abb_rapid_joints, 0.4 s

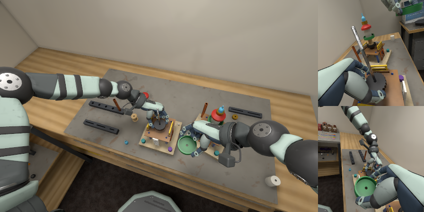R joints 141 57 53 125 28 -31 -36, 378 -91 242, -39 38 -84, 71 71 0, 33, tips 13 8 105, 13 72 106, 5 37 54, -8 35 48. L joints 124 25 29 99 -13 -32 -40, 470 36 126, -42 -33 -85, -57 82 -4, 30, tips 13 -9 104, 12 -66 105, 6 -37 55, -8 -36 48. Torso joints 678. Base. Camera 219 -87 675, 50 23 -83, 32 -94 -7
T_ROB_R: MoveAbsJ [141.3,57.3,52.5,125.1,27.6,-31.2,-35.7], vmax, fine, tool0;
T_ROB_R: g_MoveTo 33.3;
T_ROB_R: Set_thumb [12.9,8.3,104.7];
T_ROB_R: Set_index [13.2,71.6,105.6];
T_ROB_R: Set_middle [5.3,36.8,54.4];
T_ROB_R: Set_ring [-8.1,35.1,48.4];
T_ROB_L: MoveAbsJ [124.0,25.5,29.1,98.5,-13.2,-32.0,-40.3], vmax, fine, tool0;
T_ROB_L: g_MoveTo 30.0;
T_ROB_L: Set_thumb [13.0,-9.1,104.0];
T_ROB_L: Set_index [12.0,-66.3,105.4];
T_ROB_L: Set_middle [5.5,-36.9,54.6];
T_ROB_L: Set_ring [-8.2,-35.6,47.7];
Set_torso [677.8];
Set_base [0.0,0.0,0.0];

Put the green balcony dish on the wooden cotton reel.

T_ROB_R: g_MoveTo 18.5;
T_ROB_R: Set_thumb [13.4,15.5,104.5];
T_ROB_R: Set_index [13.6,64.9,105.5];
T_ROB_R: Set_middle [5.3,36.9,54.4];
T_ROB_R: Set_ring [-8.1,35.2,48.3];
T_ROB_L: MoveAbsJ [123.9,25.5,29.0,98.7,-13.2,-31.8,-40.5], vmax, fine, tool0;
T_ROB_L: g_MoveTo 31.4;
T_ROB_L: Set_thumb [13.0,-8.0,104.0];
T_ROB_L: Set_index [12.1,-67.3,105.3];
T_ROB_L: Set_middle [5.5,-36.9,54.5];
T_ROB_L: Set_ring [-8.2,-35.7,47.7];
